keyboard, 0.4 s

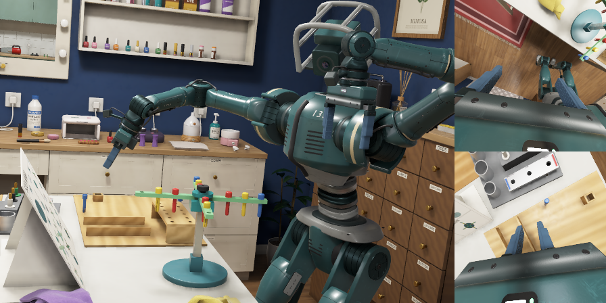R -336 408 1883, -44 90 -2, -3 1 100, 28. L 284 185 1353, 0 100 0, -54 0 84, 110. Base. Camera 603, 2 17 98, 100 -10 0

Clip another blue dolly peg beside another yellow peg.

R> a63 f54 w48 q1 j3
